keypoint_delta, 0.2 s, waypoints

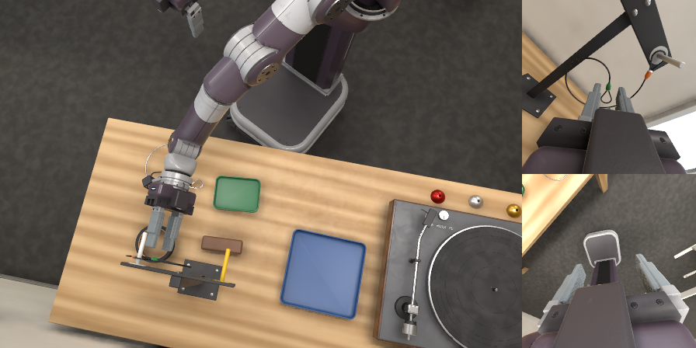R -183 829 558, 0 100 0, -78 0 63, 94. L -216 895 59, -20 0 -98, -69 -71 14, 30. Base. Camera 1888, 0 97 23, 100 0 0

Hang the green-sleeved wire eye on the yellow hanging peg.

R500500500500500499500500499 L499501484500498500499499500 B500500500
